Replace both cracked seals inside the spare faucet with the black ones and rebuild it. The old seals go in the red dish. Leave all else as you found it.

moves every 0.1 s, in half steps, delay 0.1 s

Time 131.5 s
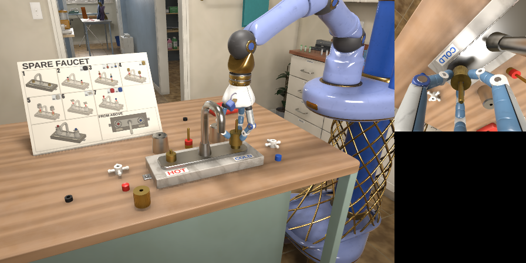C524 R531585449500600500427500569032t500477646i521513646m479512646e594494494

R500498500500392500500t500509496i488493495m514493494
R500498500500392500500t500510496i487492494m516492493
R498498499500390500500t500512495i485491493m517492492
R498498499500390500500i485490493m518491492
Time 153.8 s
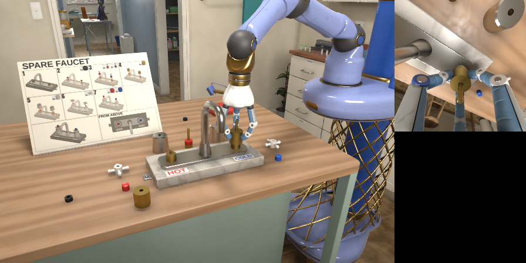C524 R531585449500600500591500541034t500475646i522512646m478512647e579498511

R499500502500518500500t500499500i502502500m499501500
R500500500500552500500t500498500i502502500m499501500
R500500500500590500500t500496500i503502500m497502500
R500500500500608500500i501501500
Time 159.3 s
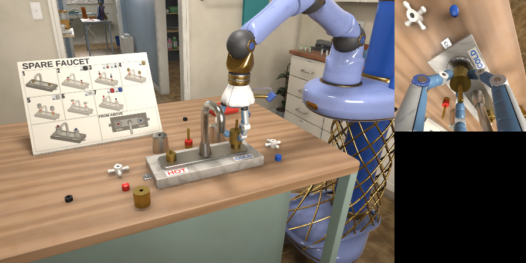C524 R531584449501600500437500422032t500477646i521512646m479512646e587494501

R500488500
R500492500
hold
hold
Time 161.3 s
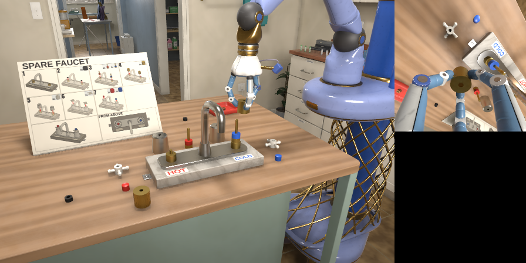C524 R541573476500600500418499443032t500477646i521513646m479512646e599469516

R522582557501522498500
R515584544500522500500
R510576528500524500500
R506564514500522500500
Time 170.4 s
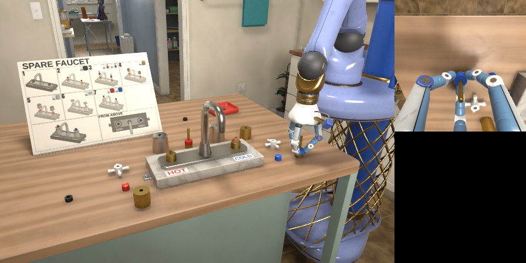C524 R580599454500600500401500514020t500482646i517509646m485509646e615475494

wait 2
R500500500500498500500t500504498i494497497m505497497
Rt500501500i499500500m501500500
Rt500499500i501500500m499501500
R499496502t500498500i502501500m499501500
R499486502500502500500t500498500i502501500m498501500
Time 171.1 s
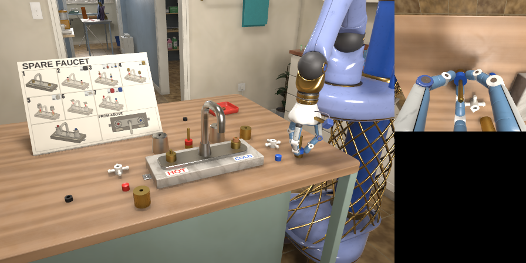C524 R580599454500600500401500514023t500481647i518510647m483509647e615474494

R500472500t500497500i502501500m498501500
R500456500t500494500i505503500m494503500
R500442500i504503500m495503500
R500438500i503502500
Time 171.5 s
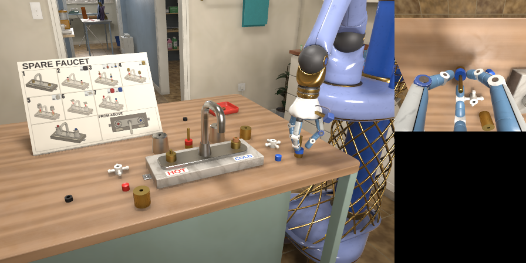C524 R580592454500600500401500514031t500476647i521512647m480511647e617470498

R498440499
R483450498
R463460496
R438470497
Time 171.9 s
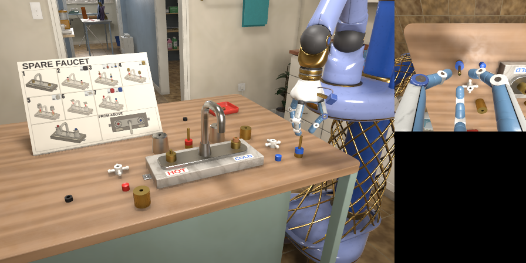C524 R579581454500600499401500514037t500474647i523513647m477513647e619466501

R420478496
R409486492
R401490490
R398496491
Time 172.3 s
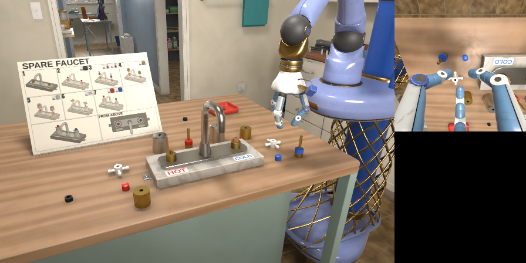C524 R561576452501600500401501514037t500474647i523513647m477513647e609473500

R400502492
R408506494
R420510493
R437516496
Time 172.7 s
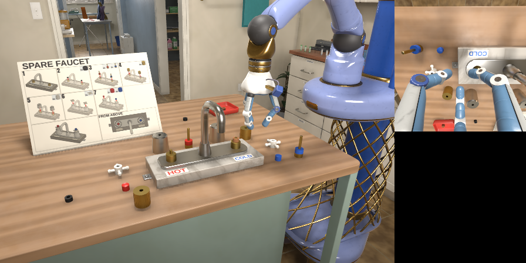C524 R540576450501600500401501514037t500474647i523513647m477513647e597485498

R453520495
R472518497
R488512498
R497506501
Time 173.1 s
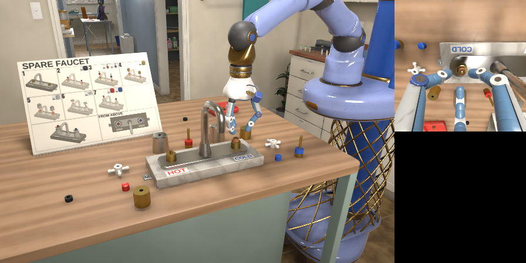C524 R531580449501600500401501514037t500474647i523513647m477513647e592492497

hold
R500500500
hold
hold
R500518500502500501500t500505500i496498500m504498500
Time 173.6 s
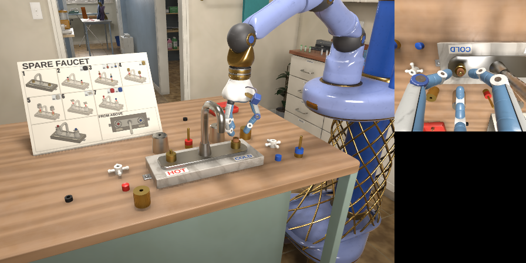C524 R531581449501600500401501514037t500474647i523513647m477513647e592492497

R500534500t500504499i495497498m505497498
R500534500t500502500i498499500m502499500
R502522501t500502499i498499499m502499499
R500510500t500504498i495497498m505497498
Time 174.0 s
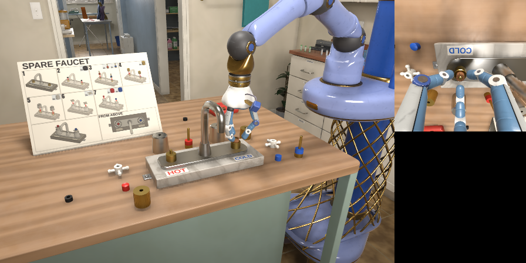C524 R531587449500600500401500514029t500477646i520511646m480511646e591495495

Rt500501500i499500500m501500500
R500500500t500502500i496498499m504498499
Rt500504499i494497498m506497498
Rt500502501i499499501m501499501
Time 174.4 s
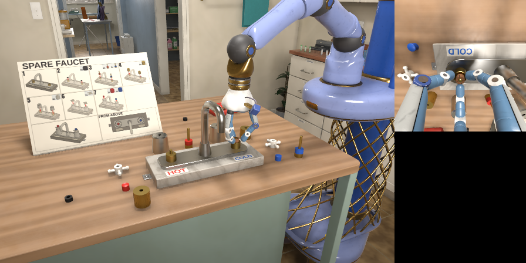C524 R531587449500600500401500514023t500480646i517510645m483510645e591496495

Rt500502501i499499502m501499502
Rt500502502i504502502m496502502
Rt500504501
Rt500505500
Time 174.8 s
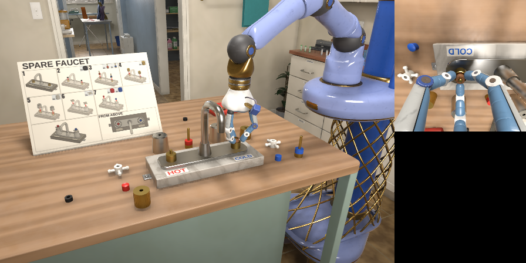C524 R531587449500600500401500514020t500483647i516509646m484509647e591496495

Rt500506500
Rt500506500
Rt500503499i497498499m504498499
Rt500503497i495497498m506497498
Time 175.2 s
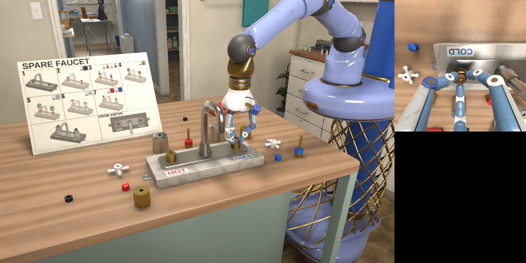C524 R531587449500600500401500514019t500488648i518510646m482510647e591495495

Rt500505497i493496498m507496498
hold
hold
Ri497499499
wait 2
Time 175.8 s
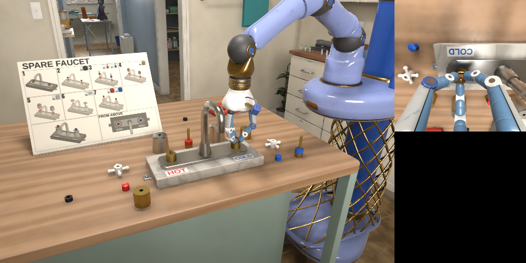C524 R531587449500600500401500514014t500487647i514508646m486508646e591495495

R500490500
R500480500
R499470502
R500464504
R498468524500506500500
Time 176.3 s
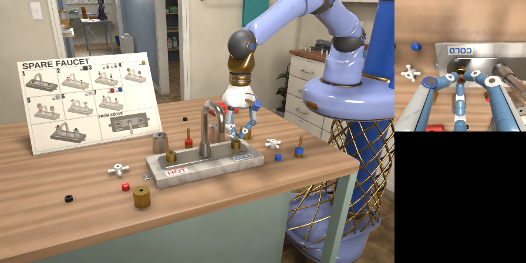C524 R531584449500600500401500514014t500488647i514508646m485508646e592494496

R498472546500512500500
R495478572500516500500i497497498m504497498
R495484590500516500500
R495488604501514498500
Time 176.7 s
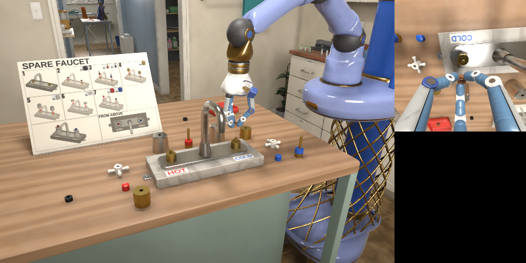C524 R530577461499600500403499523014t500488647i514508646m486509646e594482503

R494492610501514498500
R495494611501516498500
R495496611500516500500
R495498611502514501500
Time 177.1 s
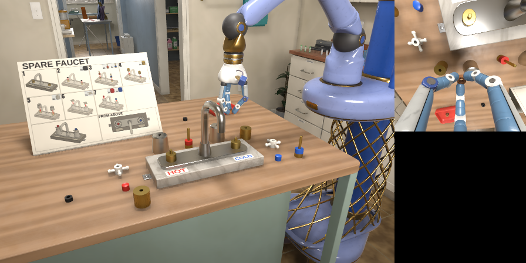C524 R529576484500600499406500534014t500488647i514508645m486509646e595473514

R493500612503516499500
R493500612501516498500
R494502610501516498500
R495502611500514500500
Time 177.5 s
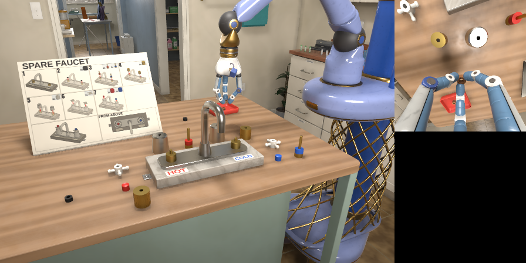C524 R528576508500600500410500545014t500488647i514508645m486509646e595469524

R495504611502514501500
R493506612503516499500
R494510610501516498500e487502534
R496512602500516500500
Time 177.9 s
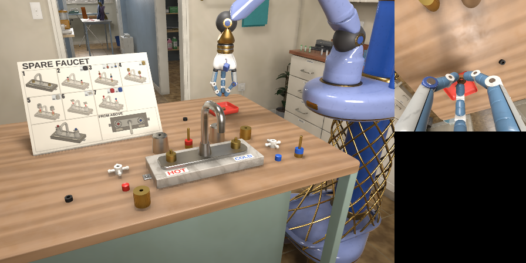C524 R527577532500600500416500554014t500488647i514508645m486509646e593468532

R496514588502514501500
R496514571502514501500
R497516553500516500500
R498516533500516500500t500503499i497498499m504496498
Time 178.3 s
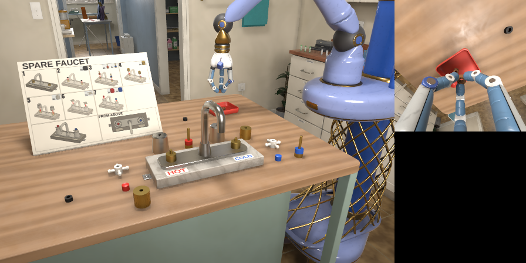C524 R526580549500600500423500563014t500488647i514508645m486509646e590469538

R500512518500514500500
R499506506502508501500
hold
hold
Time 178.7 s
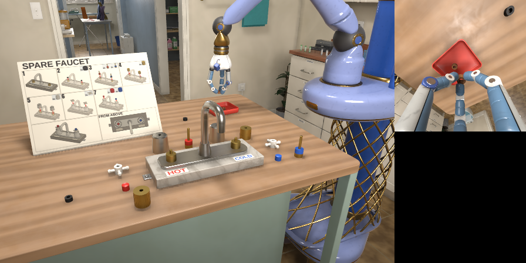C524 R526583553499600500428499570014t500488647i514508646m485508646e589470538

R501500498500500500500
hold
hold
hold
R500514500
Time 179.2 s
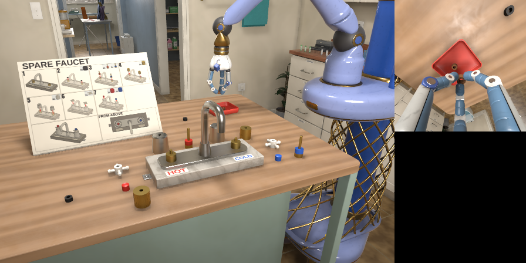C524 R526583552499600500428499570014t500488647i514508646m485508646e589470538

R499532497498500499500
R499548493
R498556490
R500556491
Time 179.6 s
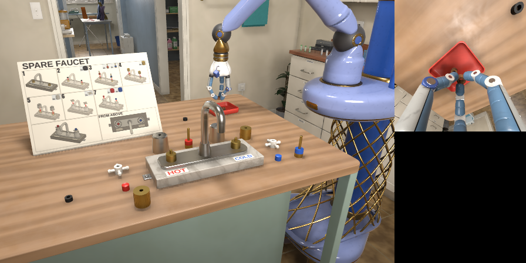C524 R526592551500600500428500570014t500488647i514508646m485508646e584475538

R499550493
R500536496
R499522497
hold
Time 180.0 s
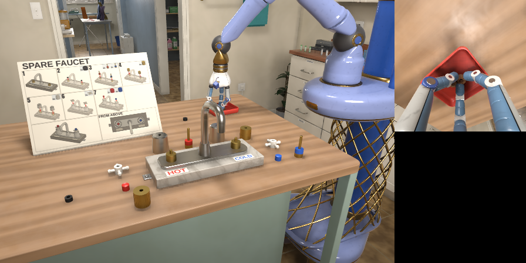C524 R526600550500600500428500570014t500488647i514508646m485508646e581479538

R500502500
hold
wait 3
R500502500
R500504500
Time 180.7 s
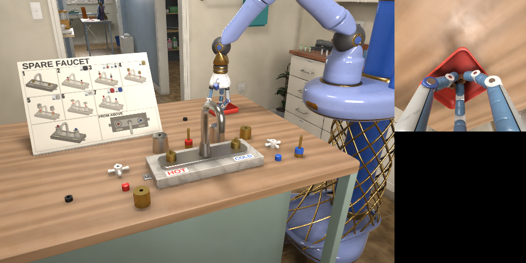C524 R526601550500600500428500570014t500488647i514508646m485508646e581479538

R500506500
R500506500
R500500500
hold
